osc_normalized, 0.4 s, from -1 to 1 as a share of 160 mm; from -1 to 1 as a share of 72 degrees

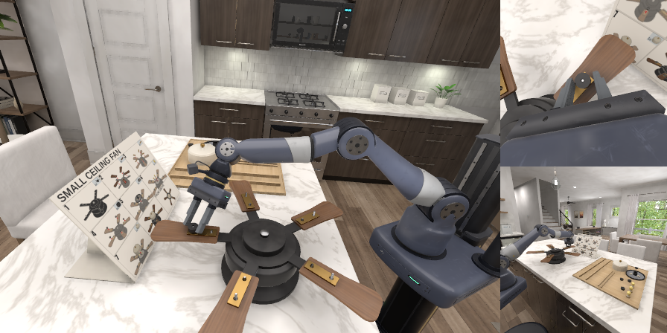R 772 -200 140, 54 34 -77, 52 -85 0, 37. Base. Camera 871 326 614, -38 -79 -47, -91 40 7

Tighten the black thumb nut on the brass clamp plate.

[-0.009, 0.021, 0.000, -0.001, 0.005, -0.375, 0.68, 0.000, 0.000, 0.000]
